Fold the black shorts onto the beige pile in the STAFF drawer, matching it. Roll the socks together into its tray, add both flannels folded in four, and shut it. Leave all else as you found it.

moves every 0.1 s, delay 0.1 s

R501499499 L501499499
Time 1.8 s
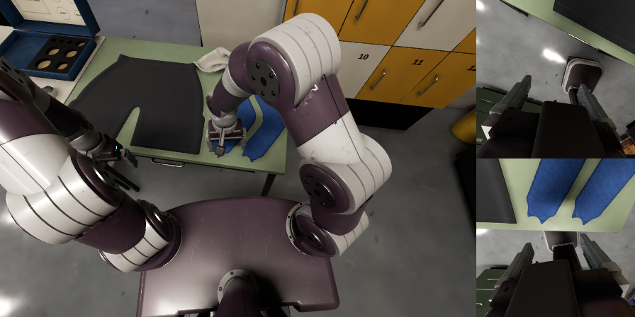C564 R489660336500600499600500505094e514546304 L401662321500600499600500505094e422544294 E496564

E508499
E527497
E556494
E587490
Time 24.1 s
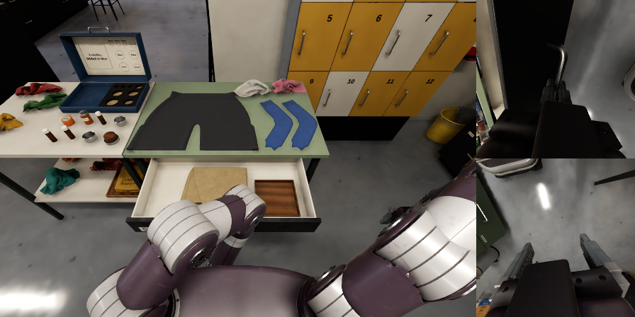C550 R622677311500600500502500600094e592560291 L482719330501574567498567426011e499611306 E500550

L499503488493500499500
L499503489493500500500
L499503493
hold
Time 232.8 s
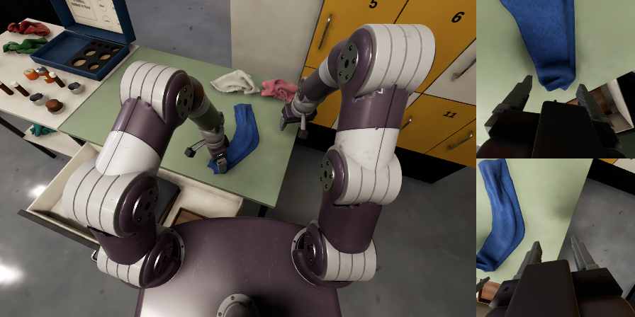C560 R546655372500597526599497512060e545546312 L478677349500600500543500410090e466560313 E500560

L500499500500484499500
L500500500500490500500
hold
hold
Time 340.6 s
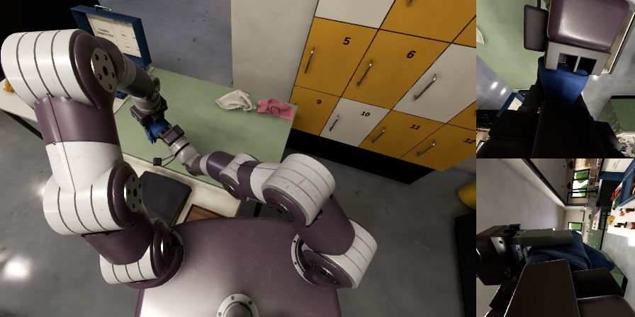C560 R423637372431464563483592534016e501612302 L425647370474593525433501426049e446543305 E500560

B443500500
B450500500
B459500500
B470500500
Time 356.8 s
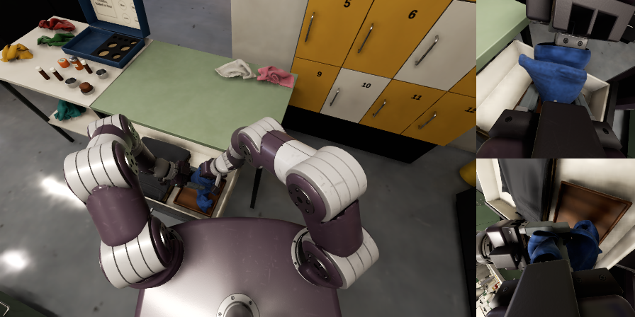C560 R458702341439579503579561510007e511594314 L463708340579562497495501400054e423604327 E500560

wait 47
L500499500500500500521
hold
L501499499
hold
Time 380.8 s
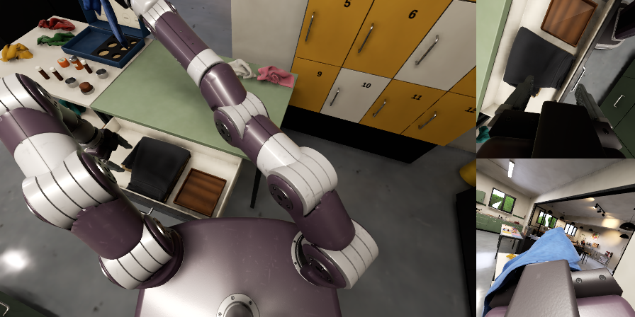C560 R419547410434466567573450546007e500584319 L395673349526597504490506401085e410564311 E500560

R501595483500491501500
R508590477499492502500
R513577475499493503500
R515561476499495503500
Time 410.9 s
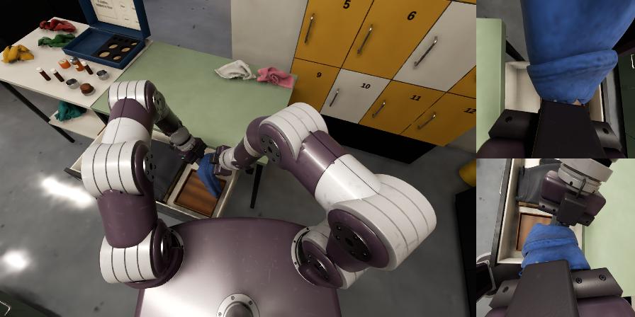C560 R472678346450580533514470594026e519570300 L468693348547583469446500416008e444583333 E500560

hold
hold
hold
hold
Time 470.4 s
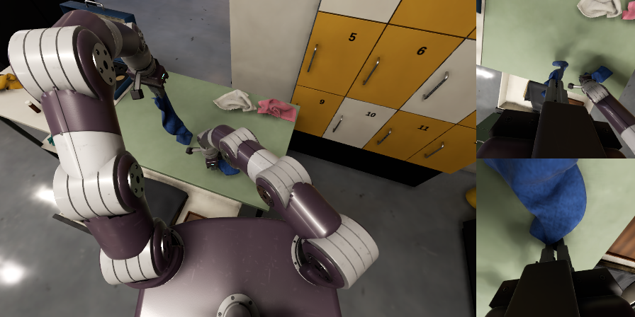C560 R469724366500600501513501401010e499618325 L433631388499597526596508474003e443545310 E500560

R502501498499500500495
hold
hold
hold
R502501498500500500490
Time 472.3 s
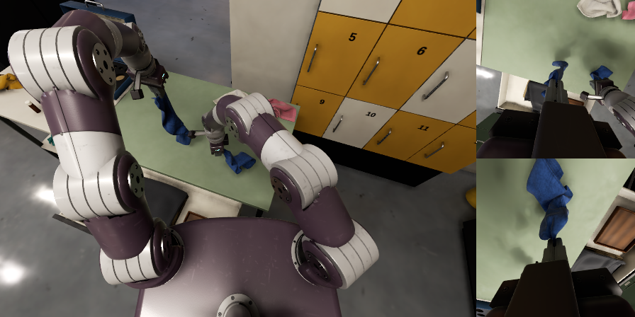C560 R478693368498600506513506401004e505585324 L433631388499597526596508474003e443545310 E500560

R522458503504500501500
R522459504504500500500
R521459504503500500500
R521459503503500500500
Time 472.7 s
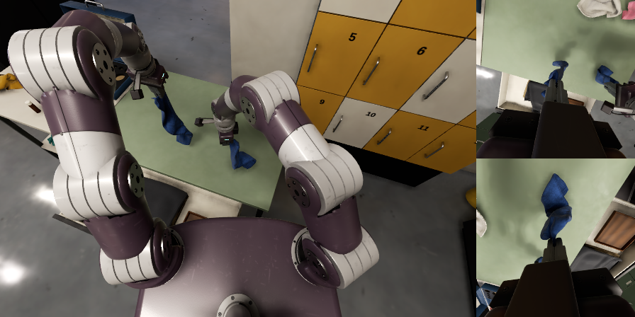C560 R487675370496599513512513402004e513569319 L433631388499597526596508474003e443545310 E500560

R522459503504500501500
R522459504504500501500
R521459504504500500500
R521459503504500500500
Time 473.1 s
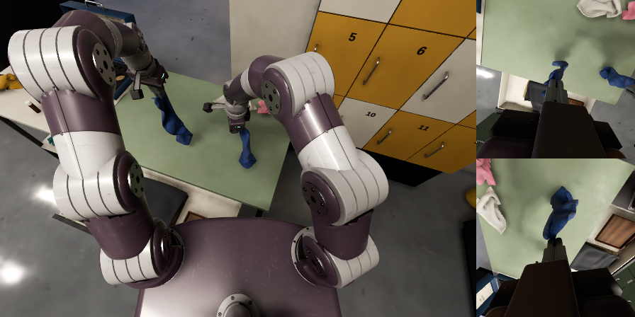C560 R495658372495598518512519403004e521556313 L433631388499597526596508474003e443545310 E500560

R521459503504500501500
R523461503504500501500
R532473502502501499500
R540486502501501498500
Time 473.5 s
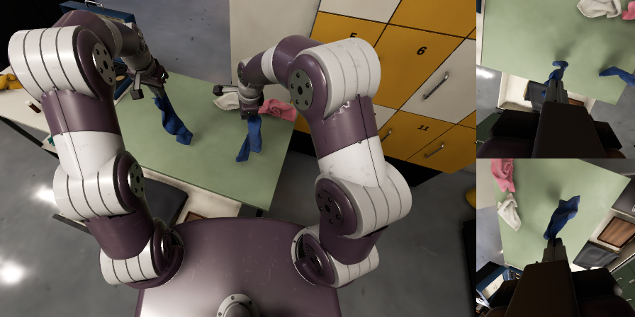C560 R504640373493597525512525404004e529546305 L433631388499597526596508474003e443545310 E500560

R543492502500500498500
R544493501500500497500
R544492500
R543492500500501497500
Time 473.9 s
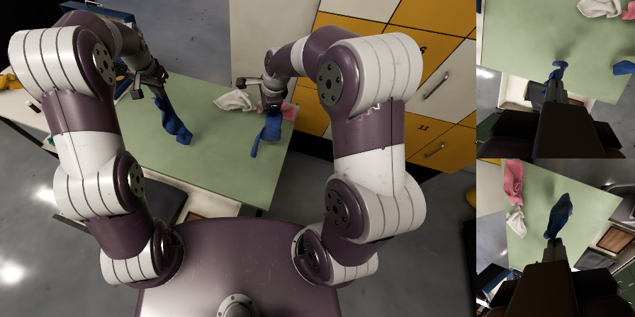C560 R522636374496597525512525404004e536543302 L433631388499597526596508474003e443545310 E500560

R543492500500501497500
R544493500500501497500
R544493501500500497500
R543493501501500497500
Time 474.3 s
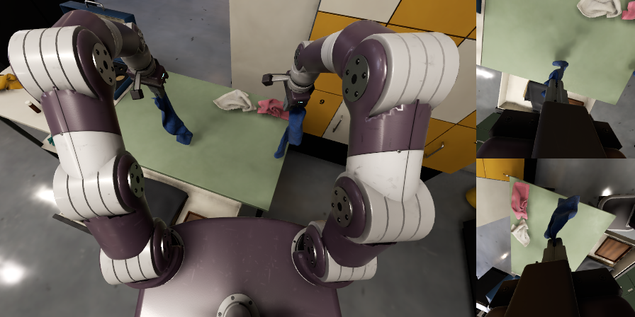C560 R541633375499597525512525404004e543542301 L433631388499597526596508474003e443545310 E500560

R543493500501501497500
R544492500500501497500
R544492500500500497500
R540493501500500497500
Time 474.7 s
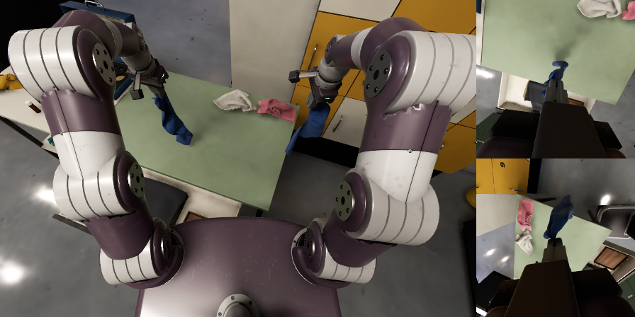C560 R560630375502597525512525404004e550541300 L433631388499597526596508474003e443545310 E500560

R525496500
hold
hold
hold
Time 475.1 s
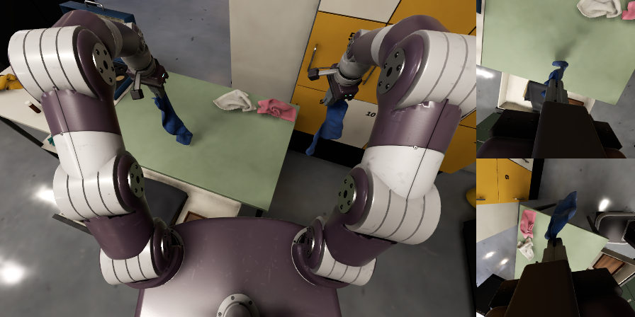C560 R571629376505597525513524404004e553542301 L433631388498597526596509474003e442545310 E500560

hold
hold
hold
hold
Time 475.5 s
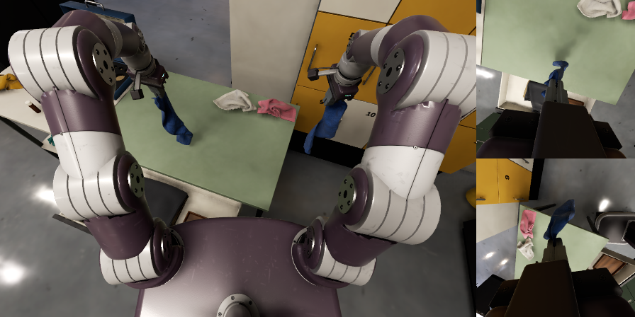C560 R571629376505597525513524404004e554542301 L433631388499597526596509474003e443545310 E500560

R499499499
hold
hold
hold
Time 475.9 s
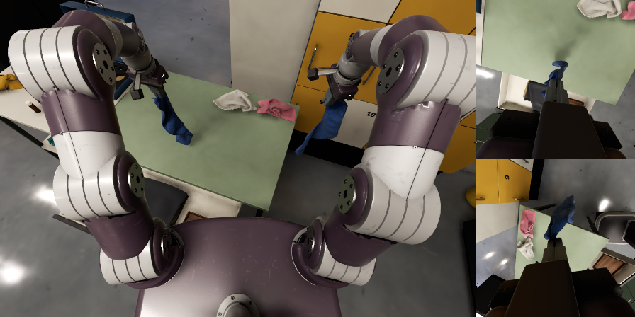C560 R571629376505597525513524404004e553542301 L433631388498597526596509474003e443545310 E500560

hold
hold
hold
hold
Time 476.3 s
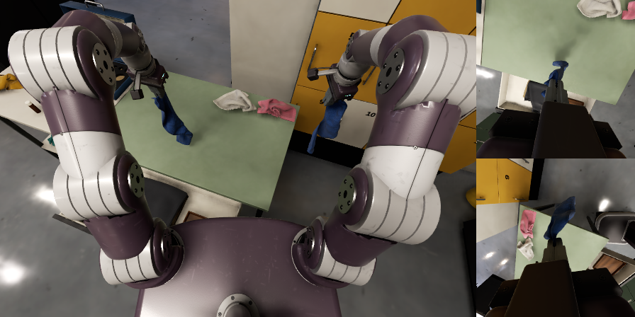C560 R570629376505597525513524404004e553542301 L433631388498597526596509474003e443545310 E500560

hold
hold
hold
hold
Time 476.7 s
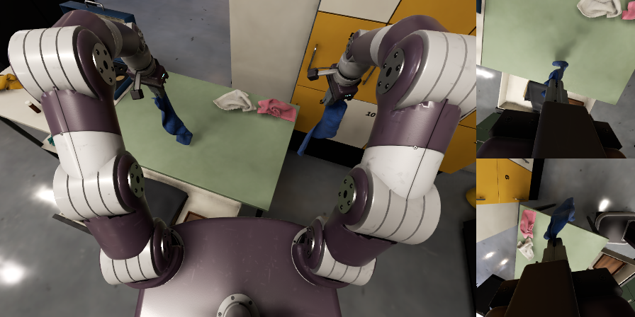C560 R570629376505597525513524404004e553542301 L433631388498597526596509474003e443545310 E500560

hold
hold
hold
hold
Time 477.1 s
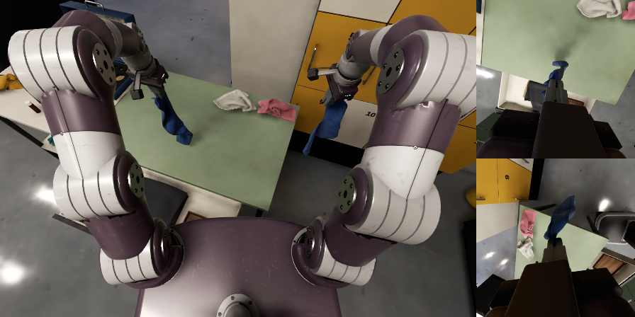C560 R570629376505597525513524404004e553542301 L433631388498597526596509474003e443545310 E500560

hold
hold
hold
hold
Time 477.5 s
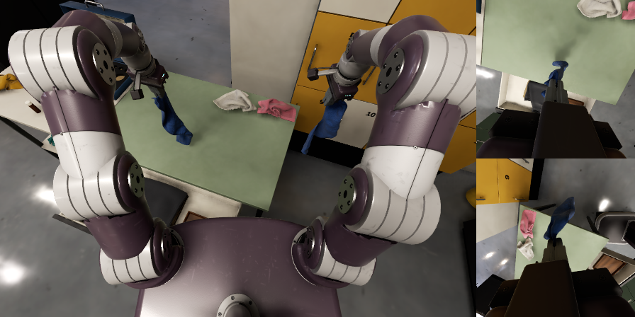C560 R570629376505597525513524404004e553542301 L433631388498597526596509474003e443545310 E500560

hold
hold
hold
hold
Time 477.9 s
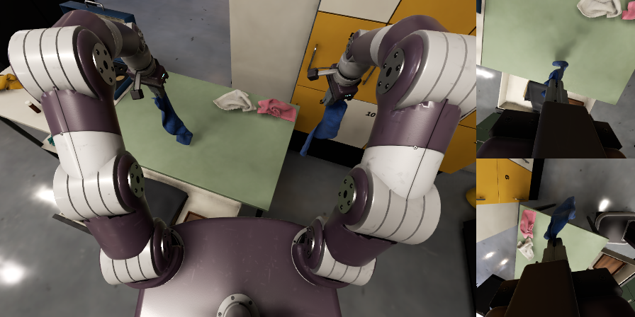C560 R570629376505597525513524404004e553542301 L433631388498597526596509474003e443545310 E500560

hold
hold
hold
hold
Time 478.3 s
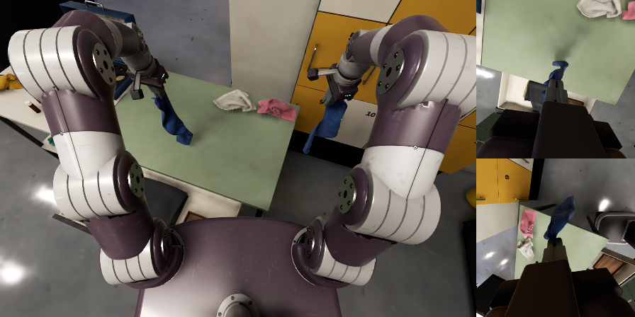C560 R570629376505597525513524404004e553542301 L433631388498597526596509474003e443545310 E500560

hold
hold
hold
hold
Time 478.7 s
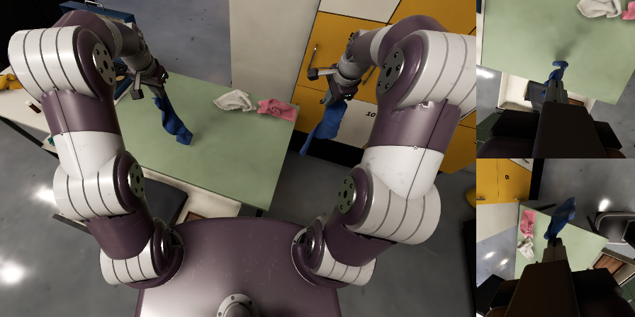C560 R570629376505597525513524404004e553542301 L433631388498597526596509474003e443545310 E500560

hold
hold
hold
hold
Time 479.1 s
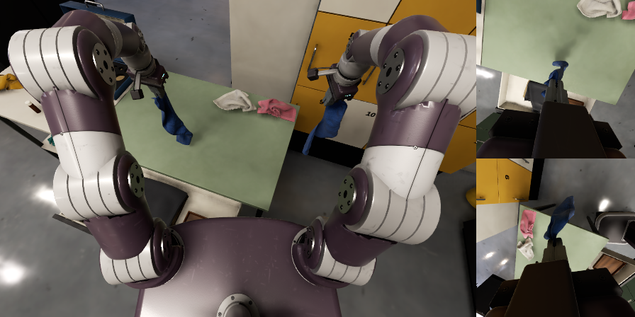C560 R570629376505597525513524404004e553542301 L433631388498597526596509474003e443545310 E500560

hold
hold
hold
hold
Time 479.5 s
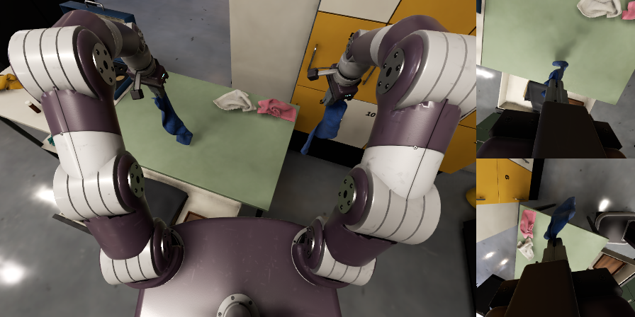C560 R570629376505597525513524404004e553542301 L433631388498597526596509474003e443545310 E500560

hold
hold
hold
hold
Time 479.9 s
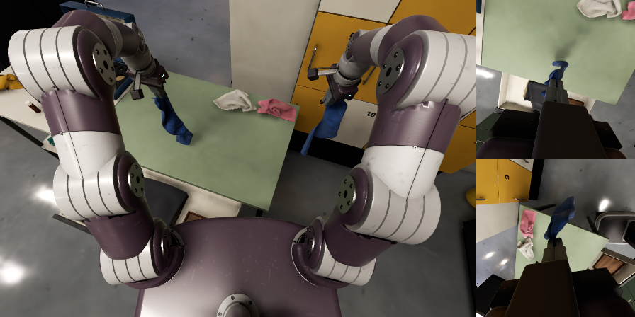C560 R570629376505597525513524404004e553542301 L433631388498597526596509474003e443545310 E500560

hold
hold
hold
hold
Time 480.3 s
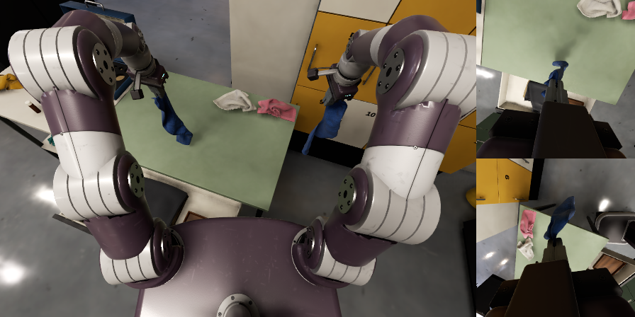C560 R570629376505597525513524404004e553542301 L433631388498597526596509474003e443545310 E500560

hold
hold
hold
hold
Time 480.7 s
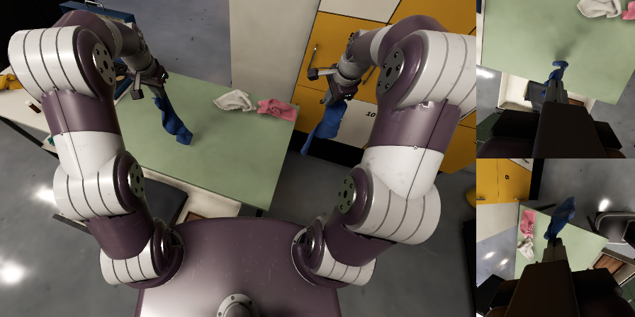C560 R570629376505597525513524404004e553542301 L433631388498597526596509474003e443545310 E500560

hold
hold
hold
hold
L501499504501494498500
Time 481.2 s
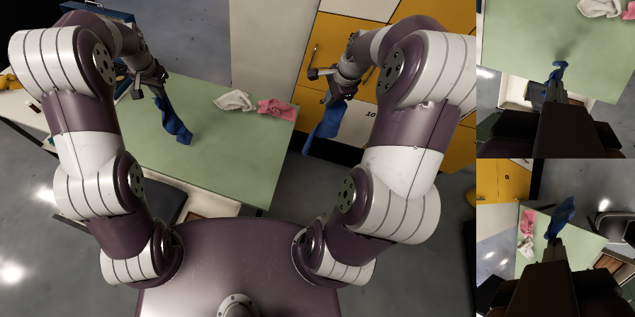C560 R570629376505597525513524404004e553542301 L433631388498597526596509474003e443545310 E500560

L502499509502488497500
L502499511502486496500
L502498511502486496500
L502499510502486496500
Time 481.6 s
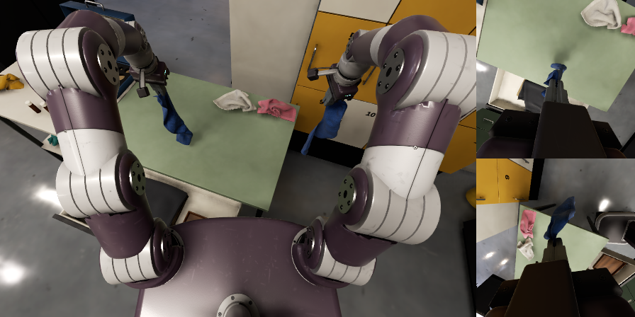C560 R570629376505597525513524404004e553542301 L433631392498596527599505488003e443547313 E500560

L501499510502486496500
L501498510502486495500
L502499510502486495500
L502499510502486496500
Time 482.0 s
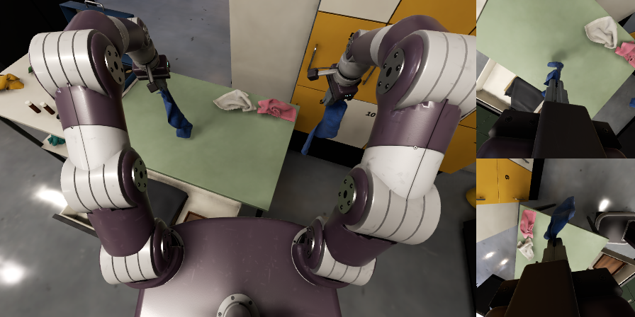C560 R570629376505597525513524404004e553542301 L434631397499596529599498510003e443549316 E500560

L503500508502487497500
L508506499500494498500
L514513488498501499500
L517516483497504500500
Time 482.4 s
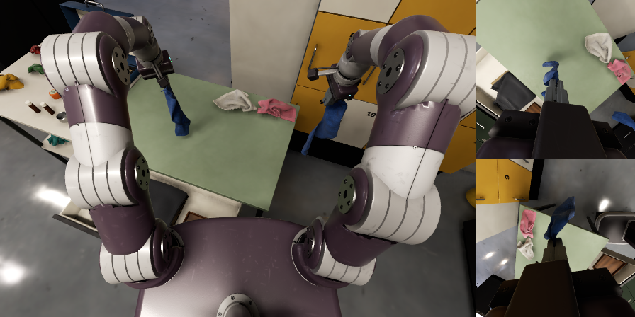C560 R571629376505597525513524404004e553542300 L436632400498595530596494526003e444551317 E500560

L517516482496505500500
L517516482496505500500
L517516483496504500500
L517516484497504500500
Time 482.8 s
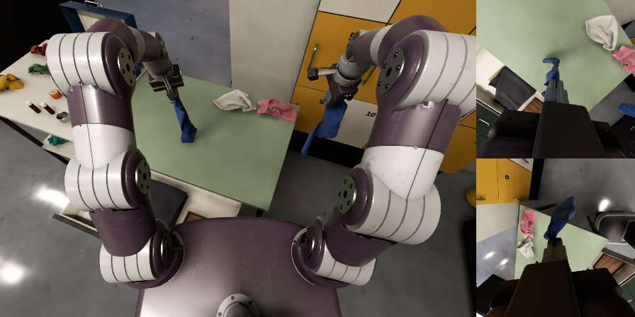C560 R570629376505597525513524404004e553542301 L444640392500597525598495520003e447550317 E500560

L517517483497505500500
L516517483496505501500
L516519484496505501500
L516520485496506500500
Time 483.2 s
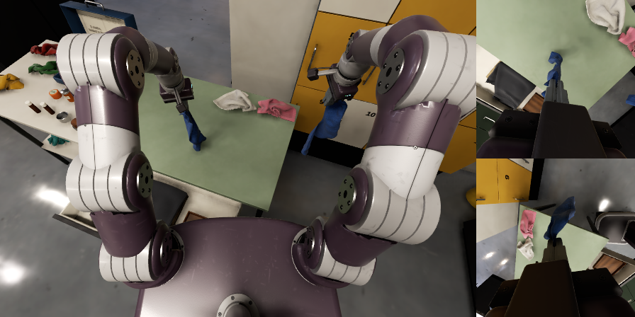C560 R570629376505597525513524404004e553542301 L451648385500598520599497513003e450550316 E500560

L516520484496506500500
L516520484496506500500
L516520484496506500500
L516520484496505501500
